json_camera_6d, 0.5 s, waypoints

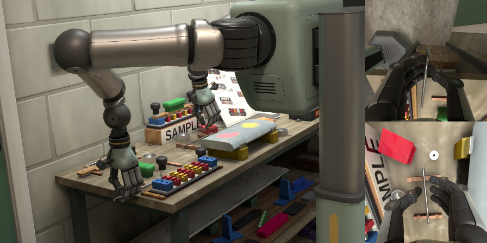R 92 2 2047, 18 90 39, 79 11 -61, 15, tips 0 -18 144, 23 16 146, 0 15 147, -23 16 146. L -166 210 1534, 7 97 25, -78 -11 61, 2, tips 0 11 144, 23 -8 146, 0 -9 147, -23 -10 146. Base. Camera 585, -6 -97 -25
{"right": {"position": [0.092, 0.002, 2.047], "rotation": [0.591, -0.414, 0.692, 0.787, 0.109, -0.607], "gripper": 0.015, "thumb": [0.000, -0.018, 0.144], "index": [0.023, 0.016, 0.146], "middle": [0.000, 0.015, 0.147], "ring": [-0.023, 0.016, 0.146]}, "left": {"position": [-0.166, 0.210, 1.534], "rotation": [-0.621, 0.239, -0.747, -0.781, -0.107, 0.615], "gripper": 0.002, "thumb": [0.000, 0.011, 0.144], "index": [0.023, -0.008, 0.146], "middle": [0.000, -0.009, 0.147], "ring": [-0.023, -0.010, 0.146]}, "base": [0.000, 0.000, 0.000]}

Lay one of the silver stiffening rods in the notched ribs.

{"right": {"position": [0.092, 0.003, 2.047], "rotation": [0.591, -0.414, 0.692, 0.787, 0.109, -0.607], "gripper": 0.016, "thumb": [0.000, -0.018, 0.145], "index": [0.023, 0.016, 0.147], "middle": [0.000, 0.016, 0.147], "ring": [-0.023, 0.016, 0.147]}, "left": {"position": [-0.164, 0.186, 1.529], "rotation": [-0.621, 0.240, -0.747, -0.781, -0.099, 0.617], "gripper": 0.000, "thumb": [0.000, -0.001, 0.139], "index": [0.023, -0.002, 0.144], "middle": [0.000, -0.001, 0.144], "ring": [-0.023, -0.003, 0.144]}, "base": [0.000, 0.000, 0.000]}
